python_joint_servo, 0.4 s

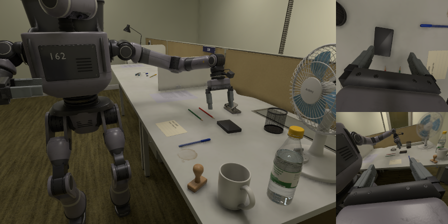R joints 36 19 -11 98 -69 87 -50, 423 -79 274, -18 98 -7, 98 18 -1, 94. L joints -6 71 22 82 -106 84 -22, 396 625 107, 33 -1 -95, -13 -99 -4, 94. Torso joints 301. Camera 1138 94 436, -87 31 -38, 34 94 -1
right.servo_j([0.626, 0.327, -0.196, 1.709, -1.204, 1.525, -0.877])
right.gripper.move(0.094)
left.servo_j([-0.109, 1.242, 0.388, 1.433, -1.850, 1.461, -0.387])
left.gripper.move(0.094)
torso.move(0.301)

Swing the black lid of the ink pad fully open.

right.servo_j([0.626, 0.327, -0.196, 1.707, -1.204, 1.526, -0.877])
left.servo_j([0.499, 1.211, -0.187, 1.095, -1.955, 1.578, -0.495])
